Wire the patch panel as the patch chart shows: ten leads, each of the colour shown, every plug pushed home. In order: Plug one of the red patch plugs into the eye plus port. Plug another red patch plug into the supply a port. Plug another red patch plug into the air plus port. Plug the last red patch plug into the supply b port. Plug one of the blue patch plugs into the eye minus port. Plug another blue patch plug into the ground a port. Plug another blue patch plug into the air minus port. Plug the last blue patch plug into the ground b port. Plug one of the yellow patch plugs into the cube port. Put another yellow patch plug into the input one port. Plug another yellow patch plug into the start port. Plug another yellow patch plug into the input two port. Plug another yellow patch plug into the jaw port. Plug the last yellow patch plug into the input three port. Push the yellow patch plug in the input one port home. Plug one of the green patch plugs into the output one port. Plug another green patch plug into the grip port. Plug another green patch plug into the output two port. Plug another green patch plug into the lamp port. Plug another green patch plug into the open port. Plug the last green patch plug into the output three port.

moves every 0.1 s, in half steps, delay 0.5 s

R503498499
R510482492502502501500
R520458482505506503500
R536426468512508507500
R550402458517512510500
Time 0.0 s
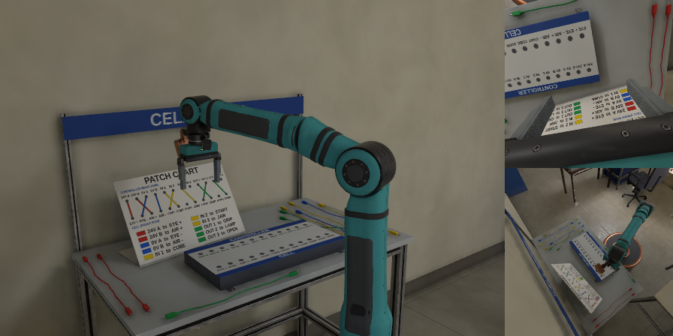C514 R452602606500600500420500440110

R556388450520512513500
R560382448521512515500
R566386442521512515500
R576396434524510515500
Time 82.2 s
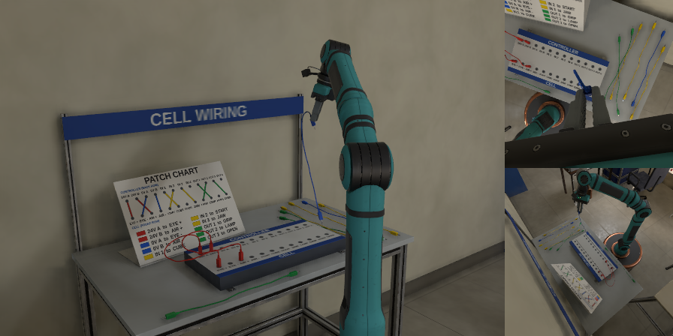C514 R544560659470594515541499591011

hold
hold
hold
hold
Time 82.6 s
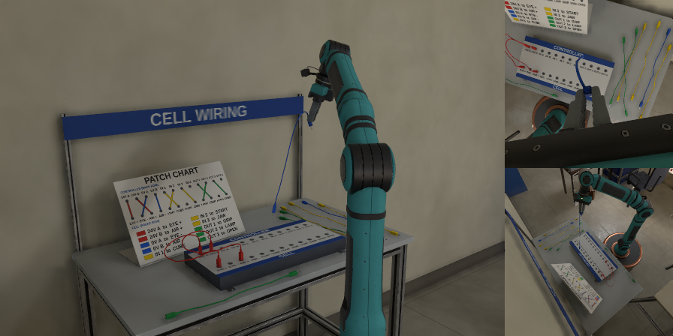C514 R543560659469594514542500591011

hold
hold
hold
hold
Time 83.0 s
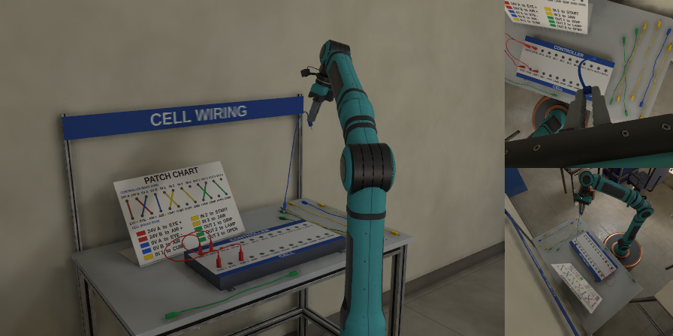C514 R543560659469594514542500591011

hold
hold
hold
hold
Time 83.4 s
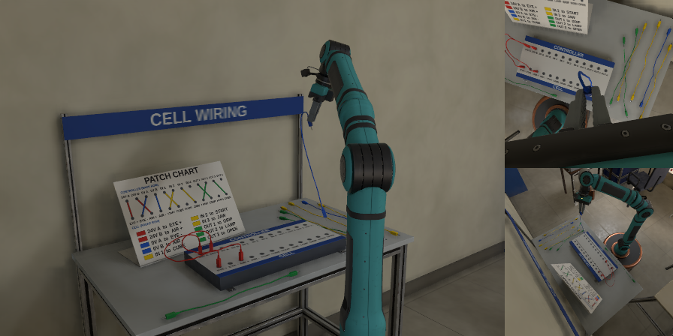C514 R543561659469594514542500591011

hold
hold
hold
hold
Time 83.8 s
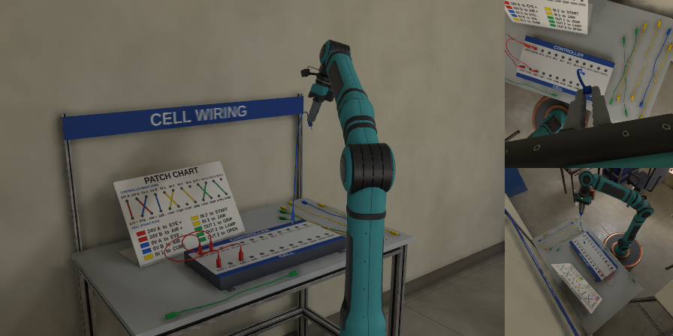C514 R543561659469594514542500591011

hold
hold
hold
hold
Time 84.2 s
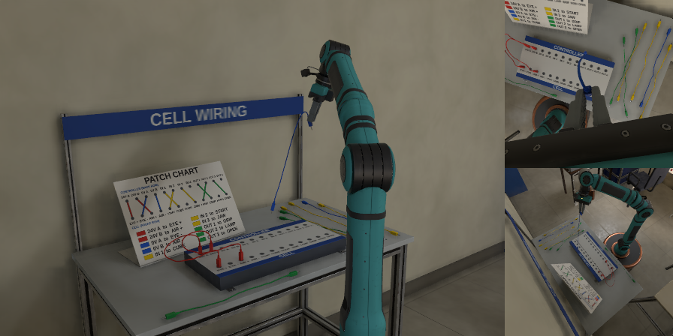C514 R543561659469594514542500591011

hold
hold
hold
hold
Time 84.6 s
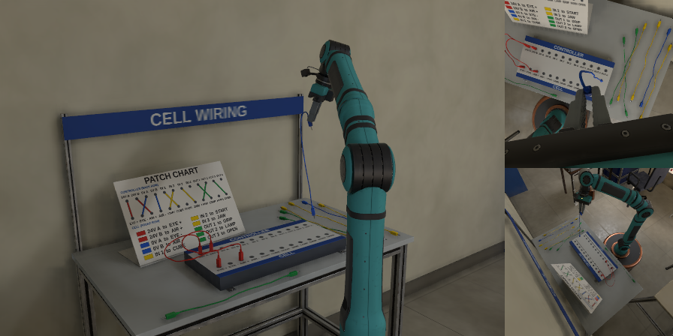C514 R543561659469594514542500591011

R490528489498500499500
R479560480498502499500
R463594465497502498500
R449608450
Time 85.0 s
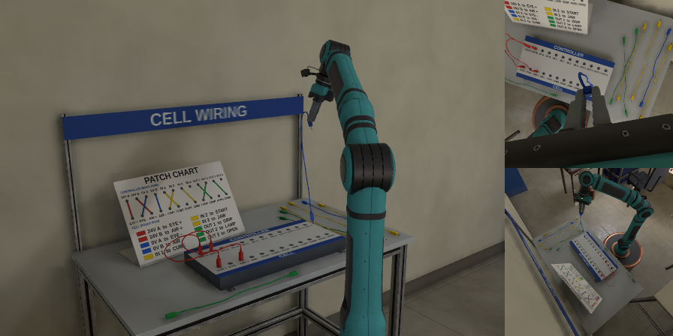C514 R543561659469594514542500591011

R430608434500500500500
R416598423503498502500
R404588415504498505500
R401584413506496506500
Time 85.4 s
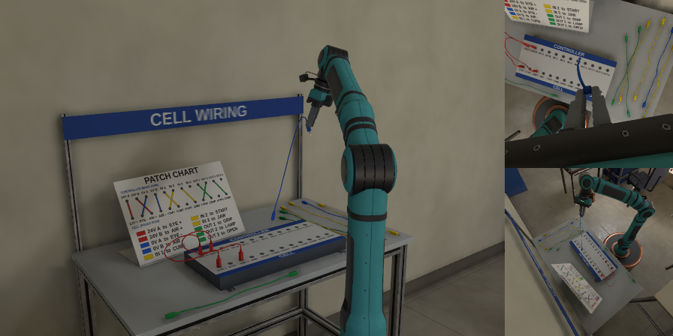C514 R540569656469594513543501590011

R401588413506496509500
R403592417505496510500
R405596421504496512500
R408600425504496512500
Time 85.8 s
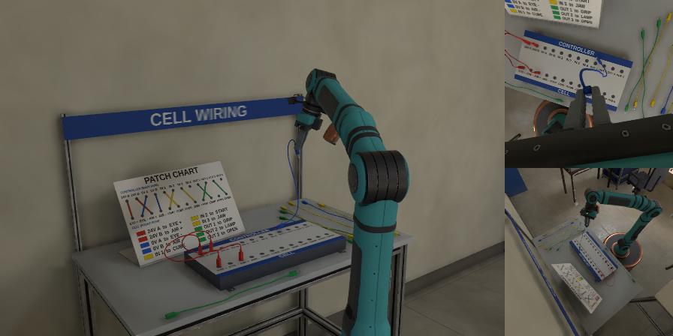C514 R525589643468594514542500591011

R410606428504494512500
R413610432505494510500
R416610430504494509500
R422606424504496509500
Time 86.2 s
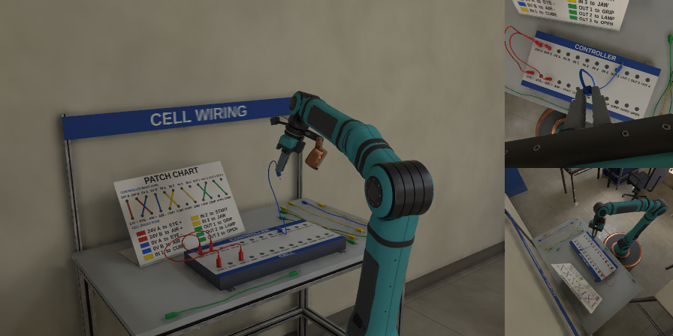C514 R509605629463592517540500591011

R434582401504494512500
R446558378504494517500
R456538358503492518500
R464536356503492518500
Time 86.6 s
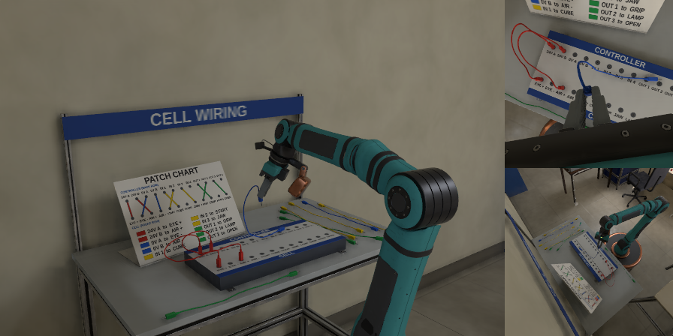C514 R494624618458589518538499593011

R471564386501496514500
R478594428499502509500
R474600484500508504500
R465584526502512501500
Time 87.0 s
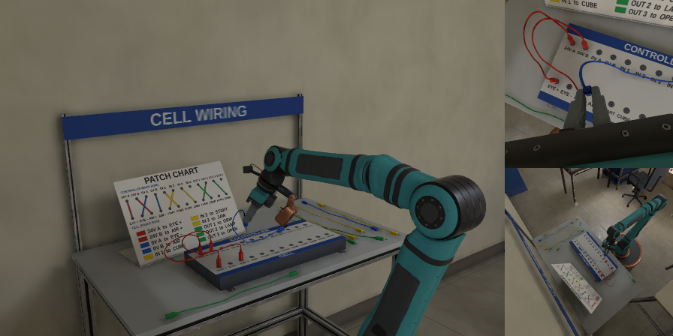C514 R486634601451585519535500594011

R461554549503512502500
R465530549503512502500
R477510533
hold
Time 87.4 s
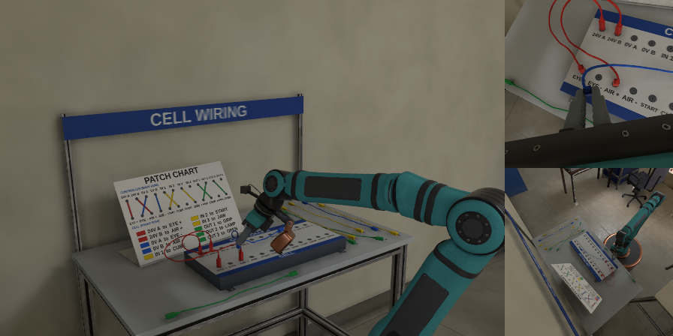C514 R481649587446582520537501593011

hold
hold
hold
hold
